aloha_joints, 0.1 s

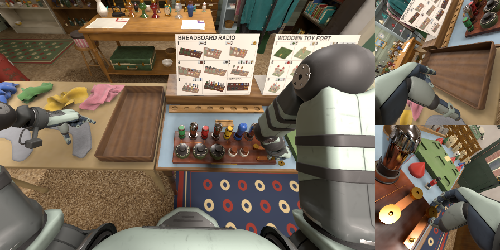R joints 128 0 -4 124 33 2 81, 391 -364 812, 1 0 -100, 9 -100 0, 16, tips 6 25 104, 21 54 105, 4 54 105, -9 36 46. L joints 151 10 -58 117 -62 -18 -54, 402 387 976, 0 0 -100, -86 50 0, 61, tips 12 11 103, 13 -89 104, 5 -36 62, -9 -34 55. Torso joints 671. Base. Camera 125 9 1397, 59 1 -80, 2 -100 1
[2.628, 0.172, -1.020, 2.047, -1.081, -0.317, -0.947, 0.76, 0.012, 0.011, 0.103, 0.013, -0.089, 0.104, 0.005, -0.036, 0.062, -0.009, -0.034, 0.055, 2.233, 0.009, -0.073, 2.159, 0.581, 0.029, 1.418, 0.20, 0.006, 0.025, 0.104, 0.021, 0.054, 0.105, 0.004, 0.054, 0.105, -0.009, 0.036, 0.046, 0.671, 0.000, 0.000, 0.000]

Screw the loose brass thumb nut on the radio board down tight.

[2.627, 0.173, -1.019, 2.046, -1.081, -0.317, -0.947, 0.76, 0.012, 0.011, 0.103, 0.013, -0.090, 0.104, 0.005, -0.036, 0.062, -0.009, -0.034, 0.055, 2.239, 0.013, -0.080, 2.161, 0.568, 0.040, 1.378, 0.21, 0.007, 0.025, 0.104, 0.021, 0.054, 0.105, 0.004, 0.054, 0.105, -0.009, 0.036, 0.047, 0.671, 0.000, 0.000, 0.000]
